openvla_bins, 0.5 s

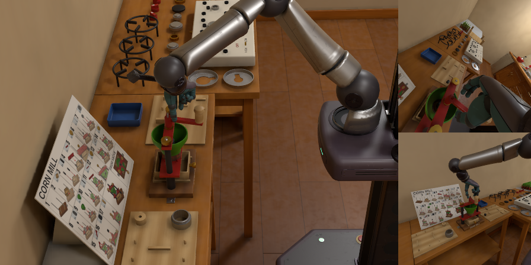R -64 -59 1718, 3 78 63, 15 -63 77, 39, tips 15 20 124, 23 73 125, 6 74 125, -10 40 66, -22 39 60. Base. Camera 1279, -5 -78 -63

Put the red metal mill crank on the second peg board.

129 139 136 128 131 130 104 128 128 128 128 128 128 128 128 128 128 128 128 128 128 128 128 128 128
